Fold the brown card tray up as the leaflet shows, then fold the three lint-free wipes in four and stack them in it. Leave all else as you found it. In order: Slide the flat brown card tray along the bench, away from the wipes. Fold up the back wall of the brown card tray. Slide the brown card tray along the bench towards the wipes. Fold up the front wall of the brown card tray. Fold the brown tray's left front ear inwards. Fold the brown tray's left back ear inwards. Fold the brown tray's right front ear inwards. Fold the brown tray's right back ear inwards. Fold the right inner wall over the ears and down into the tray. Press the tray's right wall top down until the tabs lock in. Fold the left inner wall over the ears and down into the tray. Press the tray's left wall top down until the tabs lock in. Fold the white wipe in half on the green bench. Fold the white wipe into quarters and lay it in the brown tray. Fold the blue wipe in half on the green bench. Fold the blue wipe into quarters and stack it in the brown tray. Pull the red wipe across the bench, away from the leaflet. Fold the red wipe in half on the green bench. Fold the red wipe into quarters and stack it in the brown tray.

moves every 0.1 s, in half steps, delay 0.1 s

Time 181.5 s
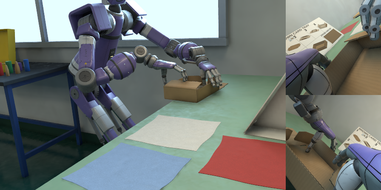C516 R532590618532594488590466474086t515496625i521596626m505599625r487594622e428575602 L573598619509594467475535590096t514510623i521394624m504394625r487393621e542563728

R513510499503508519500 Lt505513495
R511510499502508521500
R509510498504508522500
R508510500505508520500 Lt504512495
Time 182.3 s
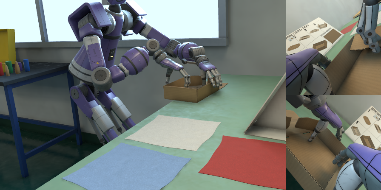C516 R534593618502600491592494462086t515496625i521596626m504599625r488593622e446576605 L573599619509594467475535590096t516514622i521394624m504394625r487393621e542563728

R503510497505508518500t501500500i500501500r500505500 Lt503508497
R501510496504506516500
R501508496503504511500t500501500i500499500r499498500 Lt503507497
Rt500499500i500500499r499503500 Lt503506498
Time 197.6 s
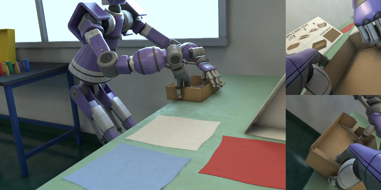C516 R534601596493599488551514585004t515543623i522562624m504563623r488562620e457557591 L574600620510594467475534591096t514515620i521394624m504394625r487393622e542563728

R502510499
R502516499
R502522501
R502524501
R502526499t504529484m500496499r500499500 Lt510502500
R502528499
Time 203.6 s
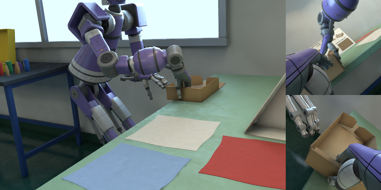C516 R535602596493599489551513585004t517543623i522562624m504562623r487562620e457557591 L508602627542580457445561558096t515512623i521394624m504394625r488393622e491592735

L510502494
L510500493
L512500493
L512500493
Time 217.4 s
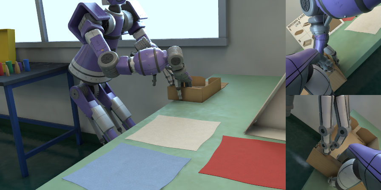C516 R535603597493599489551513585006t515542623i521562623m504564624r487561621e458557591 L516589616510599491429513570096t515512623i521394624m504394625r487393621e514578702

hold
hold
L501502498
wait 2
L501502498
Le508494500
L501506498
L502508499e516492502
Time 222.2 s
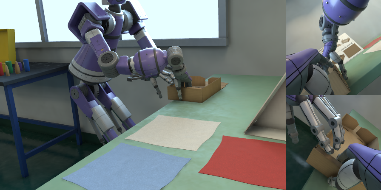C516 R535603597493599489551513585006t515542623i521562623m504564624r487562621e458557591 L520596613549573452448569551096t515512623i521398625m504394625r487393621e517582717

L500512500
L501514498
L502514499i500496499
L502516499
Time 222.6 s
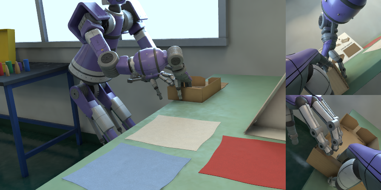C516 R535603597493599489551513585006t515542623i521562623m504564624r487562621e458557591 L519598614549572452449569551096t515512623i521395624m504394625r487393621e516582718

L502518499
L502518499
L503518497
L505520497i501504502
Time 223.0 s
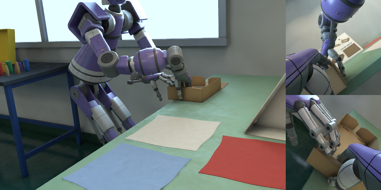C516 R535603597493599489551513585006t515542623i521562623m504564624r487562621e458557591 L519600614550572451449570550096t515512623i521389622m504394625r487393621e516583718

L505522497i501507503
L505524497i501509504
L505522497i501512505
L505522497i501515506
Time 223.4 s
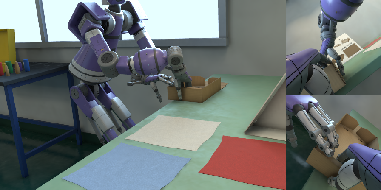C516 R535603597493599489551513585006t515542623i521562623m504564624r487562621e458557591 L519601614550571450450571550096t515512623i521385620m504394625r487393621e515583719

L507520498i501518507
L507520498i501520507
Li500522508
Li500524508
Li500526508
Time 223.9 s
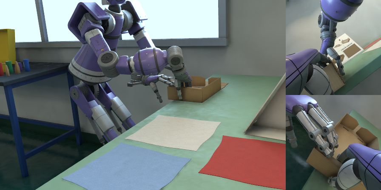C516 R535603597493599489551513585006t515542623i521562623m504564624r487562621e458557591 L519601614551570449450572549096t515512623i522385620m504394625r487393621e515583719

Li499528509
R503502497500500500500 Li499530509
Li499531509
Li499532508
Ri500495499 Li499533508
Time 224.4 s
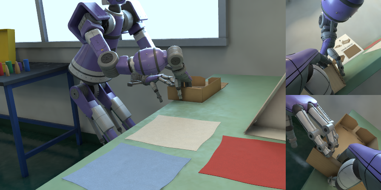C516 R535602596494599489551513585006t516543623i521563624m504564624r487562621e458557591 L519601613551569449450572549096t515512623i522388622m504394625r487393621e515583719

Li499533507
R502502499 Li499534507
Li498535507
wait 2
Rt500506498i500497499
Rt500501500i500499500
Rt500499500i500501500m500501500r500501500 Li499535507
Rm500501500
Rm500499500
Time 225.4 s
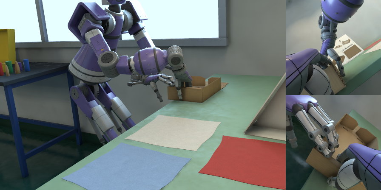C516 R535602596494599489551513585008t516541624i521564624m504564624r487562621e458557591 L519600613551569449451572549096t515512623i521389622m504394625r487393621e515583719

Rm500497500
Rm500496500
Rt500502500i500499500m500496500
Rt500502499m500496499r500499500
Rm500496499
Rt500503499m500495499
Li498536507
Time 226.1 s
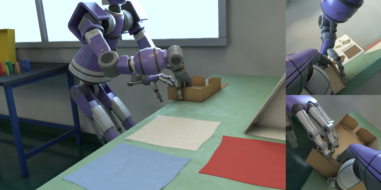C516 R535602596494599489551513585008t516540623i521564624m504563625r487562621e458557591 L519600613551569449451572549096t515512623i522389622m504394625r487393621e515583719

Rm500495498
hold
L504532501
Rt500504499m501495498 L503536503
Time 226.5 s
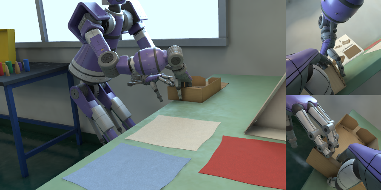C516 R535602596494599489551513585007t516541623i521564624m504561625r487562621e458557591 L519600613551569449451572549096t515512623i521390622m504394625r487393621e515583719

L505538504i499536507
L505540504i499537507
Rt500504498m500494497 L505540504
L505540504
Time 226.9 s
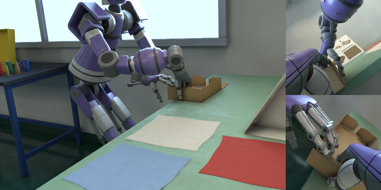C516 R535602596494599489551513585007t516541624i521564624m504561625r487562621e458557591 L519601613551568448451573548096t515512623i521388622m504394625r487393621e515583719

Li499540508
Rt499505498 L505540504
L505542504
Li499541508
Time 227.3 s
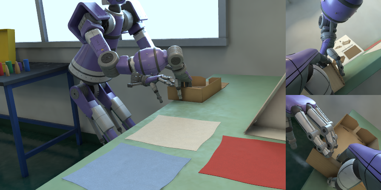C516 R535602596494599489551513585007t516541623i521564624m504561624r487562621e458557591 L519601613551568448451573548096t515512623i521387621m504394625r487393621e515583719

Rm501494497 L506540502
L506540502
Rt500506498 L506542502
Rm500493497
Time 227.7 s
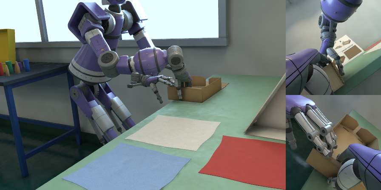C516 R535602596494599489551513585007t516541623i521564624m505561624r487562621e458557591 L519602613552568448451573547096t515512623i521385620m504394625r487393621e514583719

hold
hold
R501504496499500502500
R501510496499500504500t500507498
R501516498
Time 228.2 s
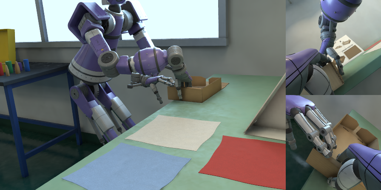C516 R535602596493599489551513585006t516541623i521564624m504561624r487562621e458557591 L519602613552568448452574547096t515512623i521383619m504394625r487393621e514583719

R501520496i500501500
R499520496
R499522496i500502501
Rm500494498
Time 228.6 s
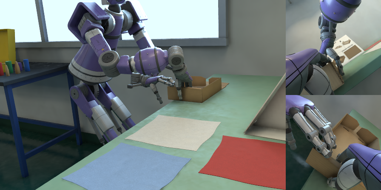C516 R536603597493599489551513585006t516540624i521562623m504559624r487562621e459557592 L519602613552568448451573547096t515512623i522383619m504394625r487393621e514583719

Rt500509497i500503502
hold
Rt501510497m500495498
Ri500504502
L506534502
Rt501511496i500505502 L505520504
Rm500496499 L503504503
L502484501
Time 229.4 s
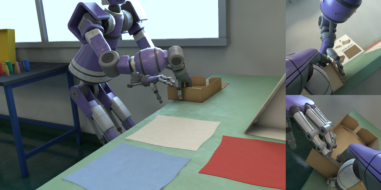C516 R536603597493599489551513585006t516540624i521562624m504559624r487562621e459557592 L519601613551569449451573548096t515512623i522386621m504394625r487393621e514583719

Rt501512495i500506502 L501470502
Rm501496498 L504462507512502510500e519490497
Ri499506503 L512456516513504512500i498523502e532484505
L523452529517508515500i499511500
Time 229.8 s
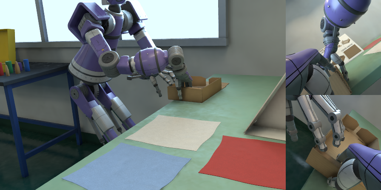C516 R536603597493599490551513585006t516541623i521563624m504560624r487562621e459557592 L519593615548574452448568553091t515512623i521419629m504394625r487393621e516582718

R499520496 L534446541518510516500i500487499
Rt501512495i500507502 L542452549518512516500i500473497
Rt501513495 L546460550518510516500i501475496e557464541
Ri500508502 L546470542518510516500i501485496e554460536
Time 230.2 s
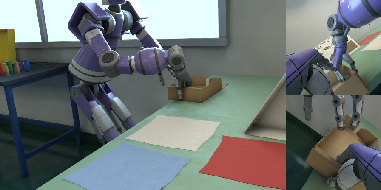C516 R536603597493599490551513585006t516541623i521563625m504560624r487562621e459557592 L526583624536584459446555564096t515512623i521404627m504394625r487393621e526578725

L546482530518510516500i500493498e548460528
Rt500513495i499508502 L554494513518512516500e546458519
L563502497521512514500
L573506483521514514500
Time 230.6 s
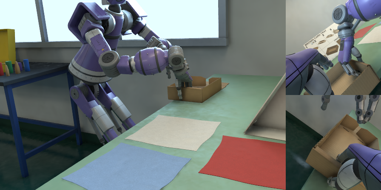C516 R535603596493599490551513585006t516541623i521563624m504561624r487562621e459557592 L535580630524592468447540575096t515512623i521395625m504394625r487393621e536569731

Rm500495498 L571510476518512516500
L558518471513508512500
L542528462510504507500
Rt501513495i500508502 L528544452509504505500
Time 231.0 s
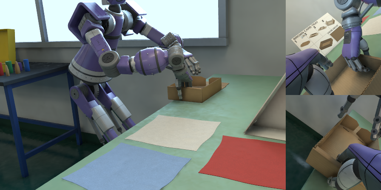C516 R535603596492599490551513585006t516541623i521563624m504561624r487562621e459557592 L548583625513597478450526583096t515512623i521395624m504394625r487393621e543561729

L521554454507502504500e494498461
Ri500509502 L517562468505500504500
R501522498 L516572482t503487505
L512578493t504479509
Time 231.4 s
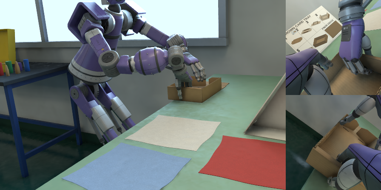C516 R535602596493599489551513585006t516542623i521564624m504561624r487562621e459556592 L552588617509598485450517585096t512530614i521395624m504394625r487393622e544559720

R501524498 L511576499t505472513
Rt501513494 L510568501490498493500t505465515
R505506495501500502500 L507502496498500499500t504458517r500501500
Lt503452519
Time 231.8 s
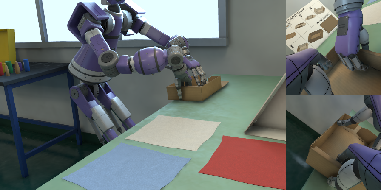C516 R535602596493599490551513585006t516542623i521565625m504562624r487562621e459557592 L551591618502600495451506587096t516526616i521395624m504394625r487393622e544557715

R507504498500500500500 Lt502461511
Rm500492497 Lt499504499
Rt500511496i500505501 Lt497518496
Rt500510496m500491496 Lt498519496
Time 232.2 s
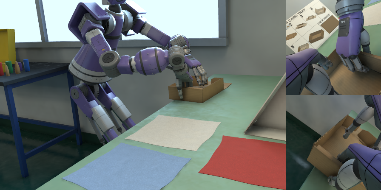C516 R536602596493599490551512585006t516544622i521567625m504563625r487562621e459557592 L552591616505599490450512586088t517497627i521395624m504394625r487394622e544558716

R500504500i501504501m501490496 L501504498
Rt500509496i501503500 L501506498t500504499
Rm501489495 L503508497498498499500
Rt499509497i501502500 L503510497499498498500t500501500
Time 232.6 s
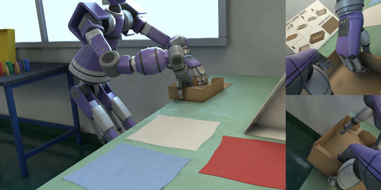C516 R536602596493599490551512585006t516544622i521567625m504563625r487562621e459556592 L553591616506599488450513586096t515511623i521395624m504394625r487394622e543559717

Rt499508497m500489495 L503510497
Ri500501501m500489495 L504510495499500498500
Ri500500501m500488495 L504508495496500499500
Rt500508497 L505508495496498499500
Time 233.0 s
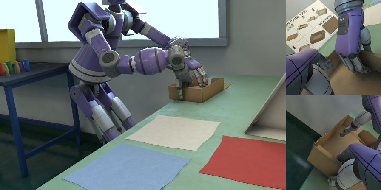C516 R536602596493599490551512585006t516543623i522567625m503562624r487562621e459556592 L553593615508599487450515585096t515512623i521395624m504394625r487394622e542560717

Rt500507497i500499500 L507506496
Rm501488494 L505504495499498498500
L505502495
Ri500499500 L505502495498500499500
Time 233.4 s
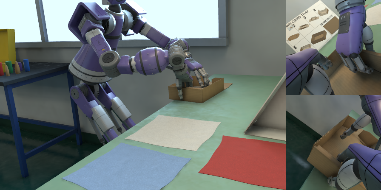C516 R536602596493599490551512585006t516542623i521565625m503561624r487562621e459556592 L555594614509599486449517584096t515512623i521395624m504394625r487394622e542560717

L505500495
Rm502489494 L505500495
L508500494
Ri500499499 L508502494
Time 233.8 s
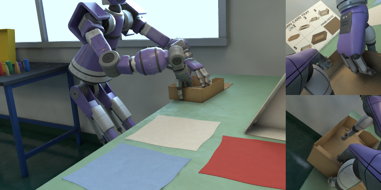C516 R536602596493599490551512585006t516542623i521565625m504560624r487562621e459556592 L556594613509598485449518584096t515512623i521395624m504394625r487394622e542560716

L508500494
L505500495
Ri500499500 L505500497
Rt499508497m500489495
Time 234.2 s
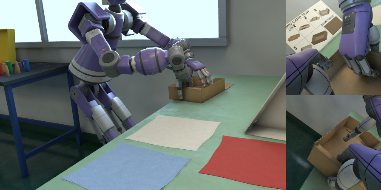C516 R536602596493599490551512585005t516542623i521564624m505560623r487562621e459556592 L557594612509598485449518584096t515512623i521395624m504394625r488394622e542560715

L502500499
hold
hold
Ri500499500 Lr500499500
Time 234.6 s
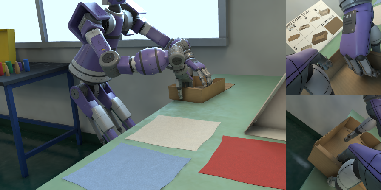C516 R536602596493599490551512585005t516542623i521564624m504560624r487562621e459556592 L558594612509598485449518584096t515512623i521395624m504394625r488394622e542560715

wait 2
Rm501490495 L498500499
Rm501490496
Rt499509497
hold
Rm500491495
Rt498509497
R500508500
R500514500
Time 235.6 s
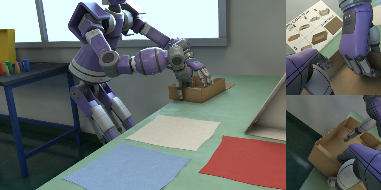C516 R536602596493599490551512585005t516542623i521564624m504560624r487562621e459556592 L557594612509598485449518584096t515511623i521395624m504394625r488394622e542560715

R500518500
R499520498
R499522498m500492497
Rt499511496m500493497
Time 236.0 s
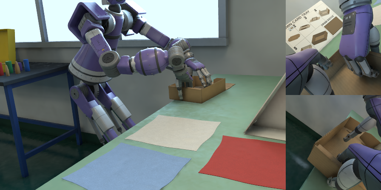C516 R536603596494599490551512585005t516540624i521563624m504559623r487562621e459557592 L557594612509598485449518584096t515511623i521395624m504394625r488394622e542560715

Ri500501501
Rm501494497
Rt499512496i500502502m501495498
hold
Rt499513495
R499524498i500503502m500496498 L502502501499500498500
L500504500495502496500
Ri500504502 L500508500491504495500
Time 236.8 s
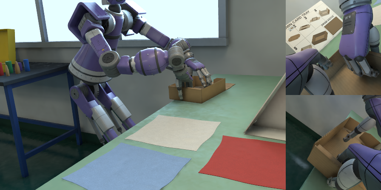C516 R536603596494599491551511585005t516540624i521562624m504558623r487562621e459557592 L557594612510598484449518584096t515511623i521395624m504394625r488394622e542560715

Rt499514494m500497498 L502510499489506495500
Ri500505501 L502510499488508492500
L501510498486508492500
Rt499514494m500497499 L498510499485508494500
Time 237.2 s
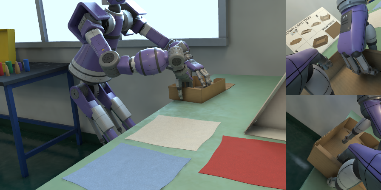C516 R536603596494599491551511585005t516540623i521562624m504559623r487562621e459557592 L557595612513596477453527584096t515511623i521395624m504394625r488393622e541562719

R499524498t499514494i500505502 L500510500487506494500
Rm501497499 L502508501489504495500e497506518
Rm501498499 L501506498491504495500
Rt499514494i499505502 L502504499
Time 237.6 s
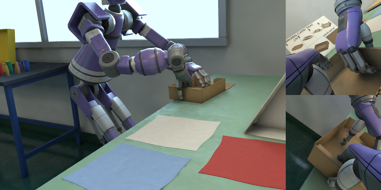C516 R536603596494599491551511585005t516541623i521563624m504559623r487562621e459557592 L557597612516593467459537583096t515511623i521395624m504394625r488393622e540565723

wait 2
Rt499515495i500506503
hold
Rm499498500
L503502497
L505504497
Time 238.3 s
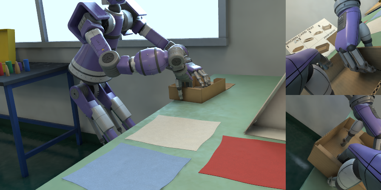C516 R536603596494599491551511585005t515541624i521563624m504560624r487562621e459557592 L557597612517592465460539583096t515511623i521395624m504394625r488393622e539565724

Rt500514494
R500524500i500507502
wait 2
Rm501497499 L502504499
L502510499
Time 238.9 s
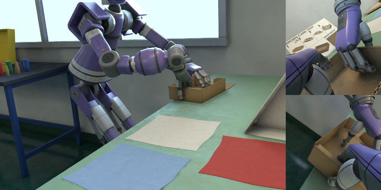C516 R536603596494599491551511585005t516542623i521563624m504560624r487562621e459557592 L557597612517592465460539583096t515511623i521395624m504394625r488393622e539565724

L503514497
L502518499
Rm500498498 L502520499
Rt500513494 L502522501
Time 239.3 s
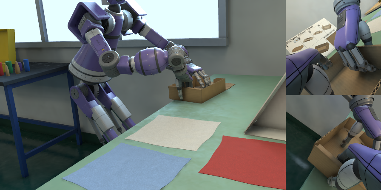C516 R536603596494599491551511585005t516542623i521563624m504560624r487562621e459557592 L557598611517592465460539583096t515512623i521395624m504394625r488393622e539565724

Ri500508502
Rm500497499 L504522501
hold
hold
